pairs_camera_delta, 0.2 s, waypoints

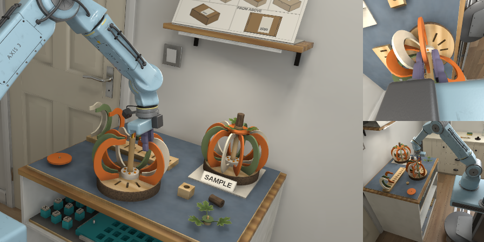R -96 71 1067, 3 96 26, -46 25 -85, 16. Base. Camera 610, 12 -93 -34

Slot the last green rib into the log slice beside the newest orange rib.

position x=+1 y=-7 z=-3 rotation rx=+0.0 ry=+0.0 rz=+0.0 | base forward=+0 left=+0 turn_left=+0.0
